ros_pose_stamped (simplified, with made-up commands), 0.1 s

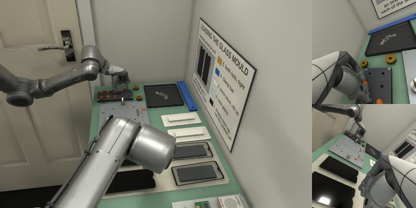R 639 -58 92, 2 12 -99, 17 98 12, 0, tips 22 47 87, 19 51 134, 7 47 80, -11 44 72. L 578 459 8, 8 -2 -100, -82 -57 -5, 1, tips 18 -38 122, 19 -62 123, 7 -48 73, -11 -45 66. Base. Camera 581 -498 611, 14 80 -58, 99 -15 2
right_pose: {position: {x: 0.6385, y: -0.0580, z: 0.0921}, orientation: {x: 0.087, y: 0.994, z: 0.062, w: 0.004}}
right_gripper: {position: 0.0000}
right_thumb: {thumb_x: 0.0224, thumb_y: 0.0473, thumb_z: 0.0867}
right_index: {index_x: 0.0191, index_y: 0.0508, index_z: 0.1343}
right_middle: {middle_x: 0.0066, middle_y: 0.0469, middle_z: 0.0804}
right_ring: {ring_x: -0.0108, ring_y: 0.0437, ring_z: 0.0716}
left_pose: {position: {x: 0.5781, y: 0.4588, z: 0.0084}, orientation: {x: -0.886, y: 0.462, z: -0.042, w: 0.009}}
left_gripper: {position: 0.0012}
left_thumb: {thumb_x: 0.0175, thumb_y: -0.0377, thumb_z: 0.1223}
left_index: {index_x: 0.0191, index_y: -0.0625, index_z: 0.1231}
left_middle: {middle_x: 0.0068, middle_y: -0.0477, middle_z: 0.0735}
left_ring: {ring_x: -0.0111, ring_y: -0.0446, ring_z: 0.0655}
base: {forward: 0.0000, left: 0.0000, turn_left: 0.000}

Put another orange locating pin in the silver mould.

right_pose: {position: {x: 0.6385, y: -0.0581, z: 0.0920}, orientation: {x: 0.087, y: 0.994, z: 0.062, w: 0.004}}
right_gripper: {position: 0.0001}
right_thumb: {thumb_x: 0.0226, thumb_y: 0.0479, thumb_z: 0.0869}
right_index: {index_x: 0.0190, index_y: 0.0518, index_z: 0.1349}
right_middle: {middle_x: 0.0065, middle_y: 0.0467, middle_z: 0.0804}
right_ring: {ring_x: -0.0108, ring_y: 0.0433, ring_z: 0.0717}
left_pose: {position: {x: 0.5784, y: 0.4585, z: 0.0193}, orientation: {x: -0.884, y: 0.466, z: -0.042, w: 0.008}}
left_gripper: {position: 0.0000}
left_thumb: {thumb_x: 0.0177, thumb_y: -0.0392, thumb_z: 0.1219}
left_index: {index_x: 0.0192, index_y: -0.0605, index_z: 0.1230}
left_middle: {middle_x: 0.0068, middle_y: -0.0478, middle_z: 0.0737}
left_ring: {ring_x: -0.0111, ring_y: -0.0442, ring_z: 0.0652}
base: {forward: 0.0001, left: 0.0001, turn_left: 0.000}
